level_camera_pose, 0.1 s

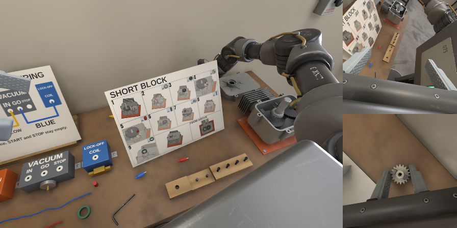R 142 597 660, -47 88 8, 17 0 99, 38. L -192 144 140, 78 56 26, 47 -26 -84, 110. Base. Camera 624, 0 77 64, 100 0 0
R535649415453588508517500599038 L452536285578556526547474416110 B500500500

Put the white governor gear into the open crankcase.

R540643415453588507516500599000
